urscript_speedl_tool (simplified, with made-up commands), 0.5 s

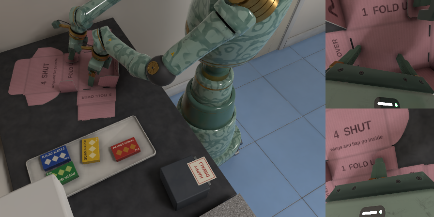R -389 855 896, -41 91 -6, -14 0 99, 0. L -271 863 805, -32 95 8, 24 0 97, 102. Base. Camera 880, 0 81 59, 100 0 0

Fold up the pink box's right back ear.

right: speedl(in_tool([0.013, 0.016, -0.031, -0.02, -0.07, 0.50]), a=5)
right: rq_move(255)
left: speedl(in_tool([0.000, 0.000, 0.000, 0.00, 0.00, 0.00]), a=5)
left: rq_move(18)
set_base([0.000, 0.000, 0.000])
